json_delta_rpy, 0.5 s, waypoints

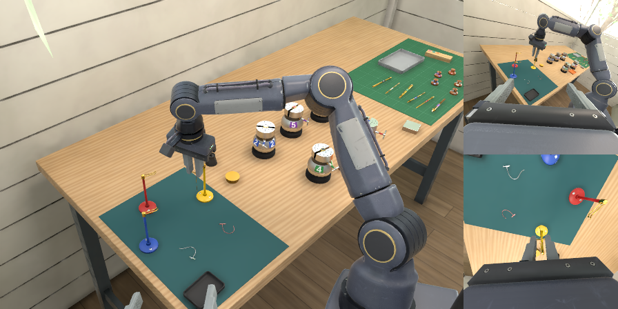R 535 -346 142, -2 -11 -99, 97 -23 1, 17. L 432 102 283, 12 -95 -28, -95 -19 23, 110. Camera 274 451 880, 16 -76 -63, -98 -22 2

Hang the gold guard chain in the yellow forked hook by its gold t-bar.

{"right": {"position": {"x": -5.0, "y": -18.7, "z": -0.9}, "rotation": {"roll": 0.0, "pitch": 0.0, "yaw": 0.2}, "grip": 0.12}, "left": {"position": {"x": 0.1, "y": 0.1, "z": 0.0}, "rotation": {"roll": 0.0, "pitch": -0.1, "yaw": 0.0}}}
